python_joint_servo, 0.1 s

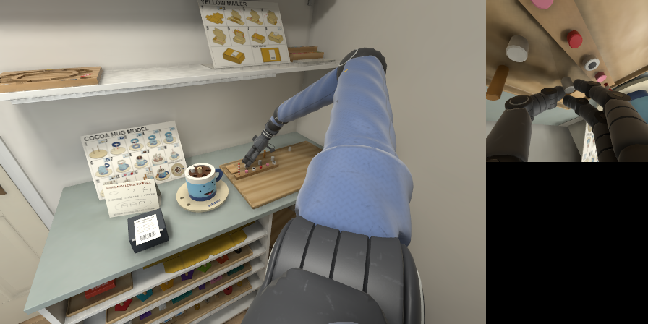R joints -11 108 -36 75 -11 50 0, 580 -945 48, 44 37 -82, -32 92 24, 3, tips 0 -14 176, 15 20 179, -15 3 175. Torso joints 726. Base. Head -60 32. Camera 99 -90 664, 43 -73 -53, -86 -51 0
arm.servo_j([-0.191, 1.883, -0.624, 1.301, -0.200, 0.868, 0.000])
arm.gripper.move(0.003)
arm.move_thumb(0.000, -0.014, 0.176)
arm.move_index(0.015, 0.020, 0.179)
arm.move_middle(-0.015, 0.003, 0.175)
torso.move(0.726)
base.move(0.000, 0.000, 0.000)
head.move(-1.040, 0.553)

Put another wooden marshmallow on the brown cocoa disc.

arm.servo_j([-0.160, 1.904, -0.643, 1.311, -0.205, 0.880, 0.008])
arm.gripper.move(0.000)
arm.move_thumb(0.000, -0.005, 0.172)
arm.move_index(0.015, 0.006, 0.175)
arm.move_middle(-0.015, 0.002, 0.174)
